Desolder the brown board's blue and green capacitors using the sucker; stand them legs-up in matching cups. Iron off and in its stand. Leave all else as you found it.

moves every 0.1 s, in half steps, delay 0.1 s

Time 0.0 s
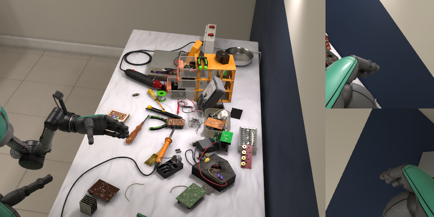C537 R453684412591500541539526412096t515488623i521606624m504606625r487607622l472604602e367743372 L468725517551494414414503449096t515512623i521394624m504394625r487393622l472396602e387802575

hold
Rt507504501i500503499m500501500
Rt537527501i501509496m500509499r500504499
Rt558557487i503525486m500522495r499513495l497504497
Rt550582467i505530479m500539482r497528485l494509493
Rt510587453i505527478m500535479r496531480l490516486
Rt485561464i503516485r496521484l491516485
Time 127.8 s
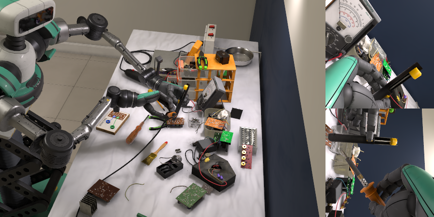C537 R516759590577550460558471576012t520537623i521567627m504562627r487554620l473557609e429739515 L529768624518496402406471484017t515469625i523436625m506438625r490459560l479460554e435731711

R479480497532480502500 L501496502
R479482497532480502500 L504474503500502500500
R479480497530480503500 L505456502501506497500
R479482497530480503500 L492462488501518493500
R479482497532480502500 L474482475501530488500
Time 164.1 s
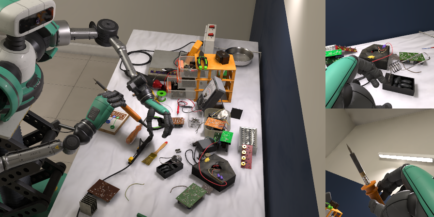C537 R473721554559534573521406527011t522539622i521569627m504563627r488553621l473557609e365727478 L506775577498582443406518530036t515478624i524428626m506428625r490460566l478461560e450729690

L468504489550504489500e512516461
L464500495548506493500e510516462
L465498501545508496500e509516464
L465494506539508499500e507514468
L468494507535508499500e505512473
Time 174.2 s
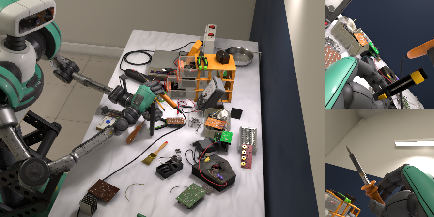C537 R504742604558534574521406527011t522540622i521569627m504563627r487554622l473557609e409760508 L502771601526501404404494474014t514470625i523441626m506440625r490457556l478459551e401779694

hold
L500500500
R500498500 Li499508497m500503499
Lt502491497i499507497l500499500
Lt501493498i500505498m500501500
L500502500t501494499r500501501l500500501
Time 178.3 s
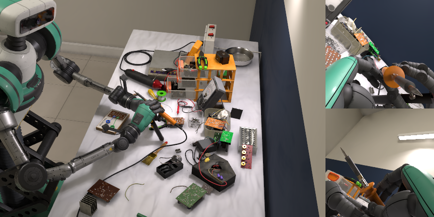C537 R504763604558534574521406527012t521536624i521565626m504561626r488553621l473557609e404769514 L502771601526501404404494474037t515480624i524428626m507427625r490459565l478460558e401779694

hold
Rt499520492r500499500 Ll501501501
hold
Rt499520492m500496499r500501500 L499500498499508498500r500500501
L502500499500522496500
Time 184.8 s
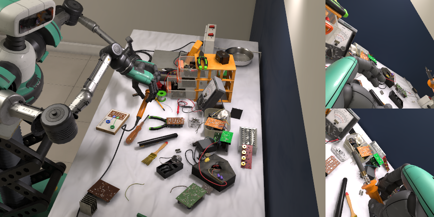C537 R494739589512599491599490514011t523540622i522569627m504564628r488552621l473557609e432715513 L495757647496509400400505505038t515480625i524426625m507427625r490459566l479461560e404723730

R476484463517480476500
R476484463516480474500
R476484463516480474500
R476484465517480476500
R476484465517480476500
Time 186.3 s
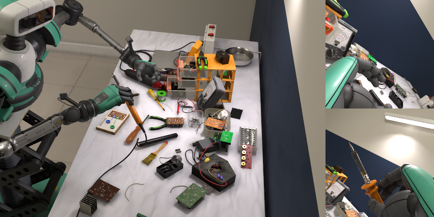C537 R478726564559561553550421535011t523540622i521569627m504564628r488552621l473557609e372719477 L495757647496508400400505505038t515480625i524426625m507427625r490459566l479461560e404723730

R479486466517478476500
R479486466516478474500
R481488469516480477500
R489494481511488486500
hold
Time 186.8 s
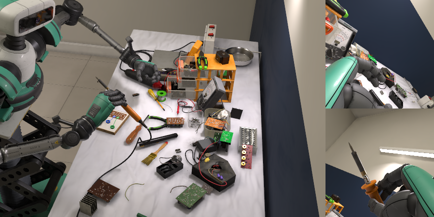C537 R473721555559537572524407528011t523540622i521569627m504563628r488552621l473557609e366717477 L495757647496509400400505505038t515480625i524426625m507427625r490459566l479461560e405723730

R501498502
hold
hold
L502500499502500499500
L511500495505498496500
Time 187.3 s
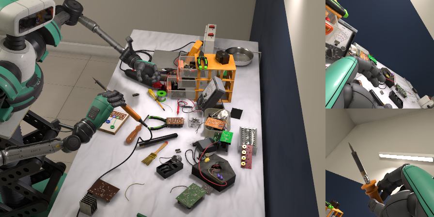C537 R472721554558534574521406527011t523540622i521569627m504563628r488552621l473557609e366718477 L495757647496509400400505505038t515480625i524426625m507427625r490459566l479461560e405723730

L522500490508494489500
L532502484513490485500
L543504479517488481500
L551504473523486478500
L558506468526484476500
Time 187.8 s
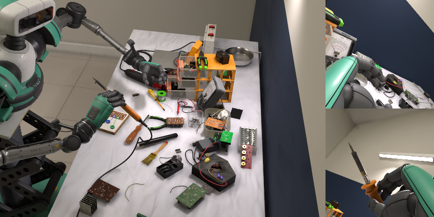C537 R472721554558534574522406527011t523540622i521569627m504563628r488552621l473557609e366718477 L503759643504520402401517499038t515480625i524426625m507427625r490459566l479461560e408726728

L561508462533484475500e541522478
L561512457538486477500e547522473
L561512451544488477500e548522470
L556516446548490479500
L549514441551496482500e552524460
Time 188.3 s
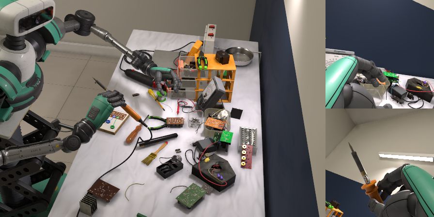C537 R472721554558535574522406527011t523540622i521569627m504563628r488552621l473557609e366718477 L519763633521548415408538498038t515480625i524426625m507427625r490459566l479461560e419732722

L539514437555504485500e553520457
L526514434557510488500e553518452
L515520435558516492500e551518449
L509518440558522496500e551510444
L497520444558528501500e550502443
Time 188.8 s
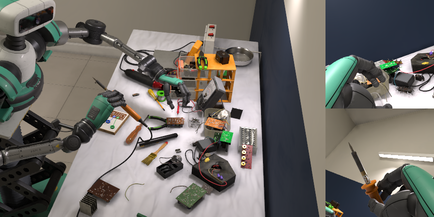C537 R472721554558534574522406527011t523540622i521569627m504563628r488552621l473557609e366718477 L527769617522581445414542528038t515480625i524426625m507427625r490459566l479461560e433737711

L486512447555536503500e546496444
L476508450550540503500e543492446
L468502453544542503500e537490449
L465496459538542504500e531488454
L465492468531540505500e527486458
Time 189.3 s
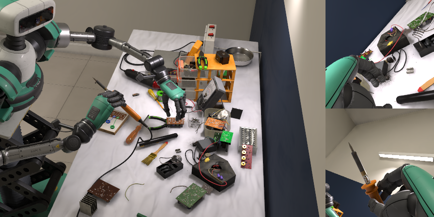C537 R472721554558534574522406527011t523540622i521569627m504563628r488552621l473557609e366718477 L521773606507598481431518570038t515480625i524426625m507427625r490459566l479461560e445736696

L468492475527536505500e523486465
L474494484520530506500
L481494489513522505500
L490494494508512503500
hold
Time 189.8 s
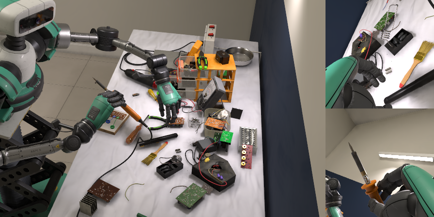C537 R472721554558534574522406527011t523540622i521569627m504563628r488552621l473557609e366718477 L513771601500600499453501588038t515480625i524426625m507427625r490459566l479461560e450733688

hold
hold
L494524496499502498500
L488548493
L483560493500504500500
L486556494
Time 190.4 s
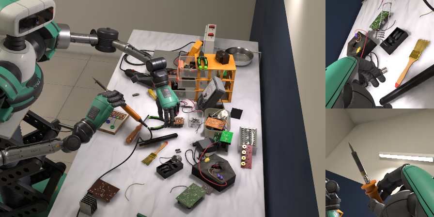C537 R472721554558534574522406527011t523540622i521569627m504563628r488552621l473557609e366718477 L512776600500600500454500589038t515480625i524426625m507427625r490459566l479461560e450735687

L491550495
L495538498
L498520501
L500508500
hold
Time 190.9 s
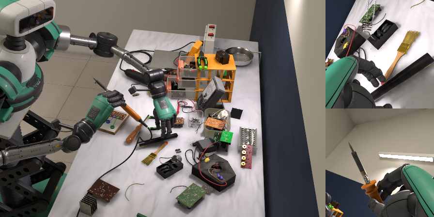C537 R472721554558534574522406527011t523540622i521569627m504563628r488552621l473557609e366718477 L510787599500600500455500589038t515480625i524426625m507427625r490459566l479461560e448740687

hold
hold
L500502500
L500508500
L498510501
L498510501
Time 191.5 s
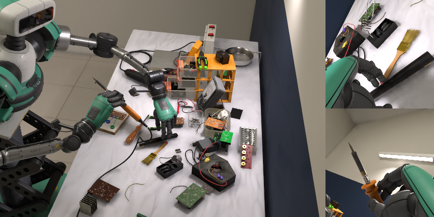C537 R472721554558534574522406527011t523540622i521569627m504563628r488552621l473557609e366718477 L510789599500600500455500589038t515480625i524426625m507427625r490459566l479461560e448740687

L500510500
L500498500i499501500
L498496501
hold
hold
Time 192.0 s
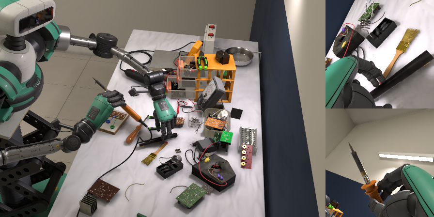C537 R472721554558534574522406527011t523540622i521569627m504563628r488552621l473557609e366718477 L510789599500600500455500589038t515480625i523427625m507427625r490459566l479461560e448740687

Rt500517492i498482495m500495497
hold
hold
Rt499518492m501496499
L499500503i501500500
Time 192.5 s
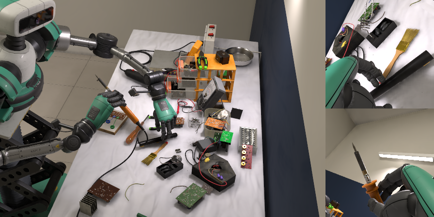C537 R472721554558534574522406527010t524541622i519569627m504562626r488552621l473557609e366718477 L510789599500600500455500589038t515480625i523427625m507427625r490459566l479461560e448740687

L496500506
L494500512
L493500512
L493500512
L494500512
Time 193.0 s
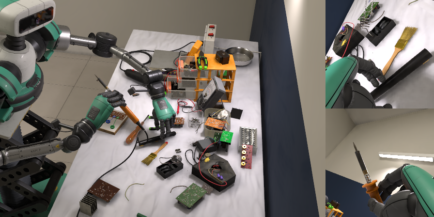C537 R472721554558534574522406527010t524541622i519569627m504562627r488552621l473557609e366718477 L509789601500600500455500589038t515480625i524426625m507427625r490459566l479461560e447741689

L495502513
L495502513i499501501
L493502512
L493502512
L494504514i500502500
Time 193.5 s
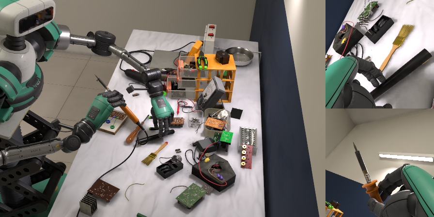C537 R472721554558534574522406527010t524541622i519569627m504562627r488552621l473557609e366718477 L507789604500600500455501589038t515480625i524426626m507427625r490459566l479461560e446741692

Rt497518492i501482495 L495504513i500502499
L494504512
L493506512
L494506512
hold
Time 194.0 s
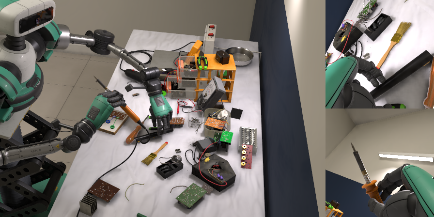C537 R472721554558534574522406527010t524540622i521569627m504563627r488552621l473557609e366718477 L506790608500600499455501589038t515480625i524427625m507427625r490459566l479461560e444741695

L497504504
hold
hold
Lm499500500
L499500503
L499490503
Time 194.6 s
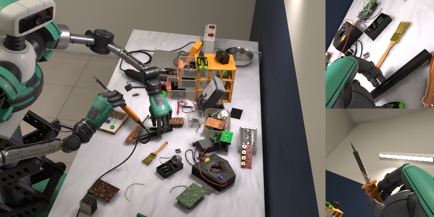C537 R472721554558534574522406527011t523540622i521569627m504563627r488552621l473557609e366718477 L506790608500600499455501589038t515480625i524427625m506427625r490459566l479461560e443741695

L500478500
L502468495m501500500
L504460489i500499500
L506456484
L506462486
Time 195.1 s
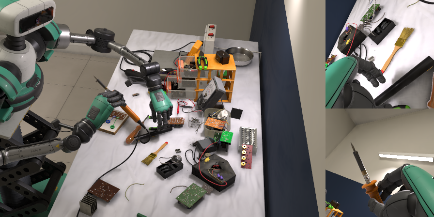C537 R472721554558534574522406527011t523540622i521569627m504563627r488552621l473557609e366718477 L506783607500600500455500589038t515480625i523427625m507427625r490459566l479461560e445739695

L505480491
hold
hold
L480510501500498500500
L464520499500494500500
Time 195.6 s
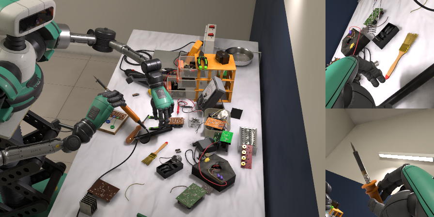C537 R472721554558534574522406527011t523540622i521569627m504563627r488552621l473557609e366718477 L507779605500600500455500589038t515480625i524427625m507427625r490459566l479461560e446737693

L459526502500492500500
L464526499500492500500
Rt496518492 L478528500
L491526500
L496516502
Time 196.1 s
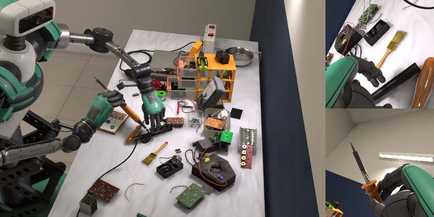C537 R472721554558534574522406527011t523540622i521569627m504563627r488552621l473557609e366718477 L499786605500600500450500587038t515480625i524427625m507427625r490459566l479461560e443740697

hold
hold
hold
L500502500
L500506500
L500510500
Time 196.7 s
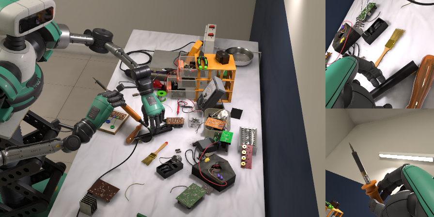C537 R472721554558534574522406527011t522540622i521569627m504564627r488552621l473557609e366718477 L499788605500600500450500587038t515480625i524427625m507427625r490459566l479461560e442741698

L500500500
hold
hold
hold
hold
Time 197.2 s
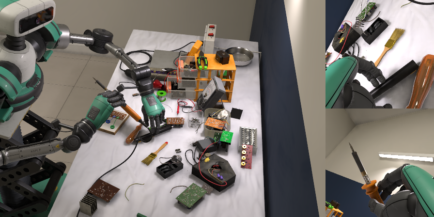C537 R472721554558534574522406527011t522540622i521569627m504564627r488552621l473557609e366718477 L499788605500600500450500587038t515480625i524427625m507427625r490459566l479461560e442741697

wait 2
L501500497
L504500494
L505500491i501500500
L505502491
Rt498518492m500495498 L504502494
L504504494
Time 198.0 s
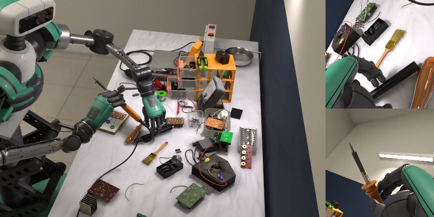C537 R472721554558534574522406527011t522540622i521569627m504564627r488552621l473557609e366718477 L500788604500600500450500587038t515480625i524427625m507427625r490459566l479461560e443741696

L504504494i499500500
L504506494
L502506495
L502506495
L502506495
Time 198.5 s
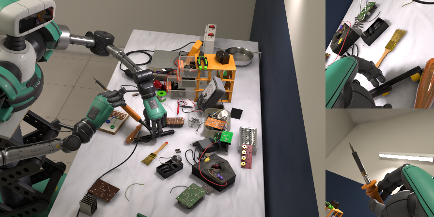C537 R472721554558534574522406527011t522540622i521569627m504563627r488552621l473557609e366718477 L501790602500600500450500587038t515480625i523427625m507427625r490459566l479461560e444742694

L503508496
hold
hold
hold
L499490498
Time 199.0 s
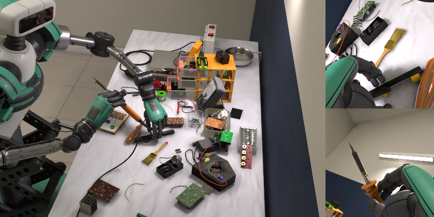C537 R472721554558534574522406527011t522540622i521569627m504563627r488552621l473557609e366718477 L501791601500600500450500587038t515480625i523427625m507427625r490459566l479461560e444743693

L502480499500502500500
L500478504500506500500
L497482512500510500500
L495490518500510500500
L495494518500508500500
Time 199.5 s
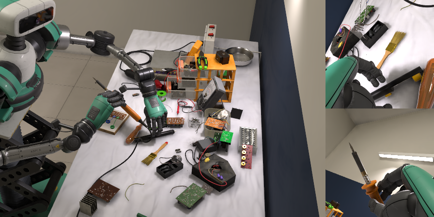C537 R472721554558534574522406527011t522540622i521569627m504563627r488552621l473557609e366718477 L501787603500600500454500589038t515480625i523427625m507427625r490459566l479461560e444741694

hold
hold
L500500500
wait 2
L498504501
L498510501
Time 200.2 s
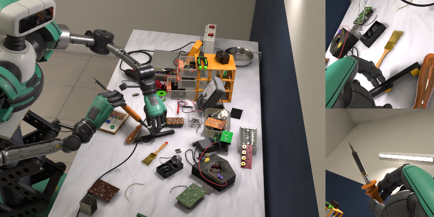C537 R472721554558534574522406527011t522540622i521569627m504563627r488552621l473557609e366718477 L500787605500600500457500590038t515480625i523427625m507427625r490459566l479461560e443741696

L500512500
L500510500
L498498501
hold
hold
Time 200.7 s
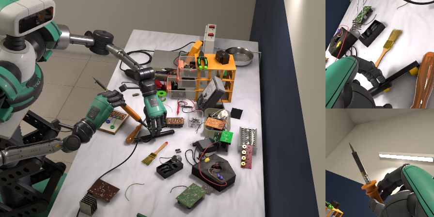C537 R472721554558534574521406527011t522540622i521569627m504563627r488552621l473557609e366718477 L500788605500600500457500590038t515480625i523427625m507427625r490459566l479461560e443742696

L500500500
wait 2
L500500500
L502502499
L501502497
L502502495m499499500
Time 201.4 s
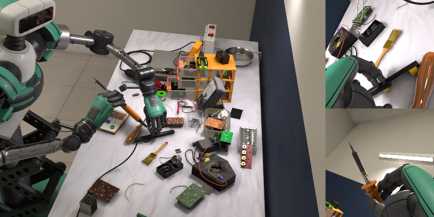C537 R472721554558534574522406527011t522540622i521569627m504563627r488552621l473557609e366718477 L500788604500600500457500590038t515480625i523427625m507427625r490459566l479461560e443742695

L502502495
L502500495
L503500496m500499501
Rt499518492 L503500496
L502500495
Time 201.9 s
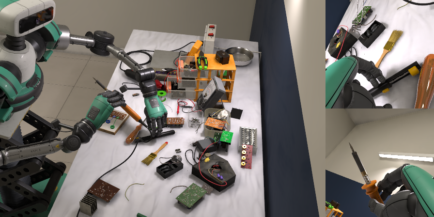C537 R472721554558534574522406527011t522540622i521569627m504563627r488552621l473557609e366718477 L501789603500600500457500590038t515480625i523427625m506426625r490459566l479461560e444742694

L502502495m500500501
hold
Lm500501500
hold
hold
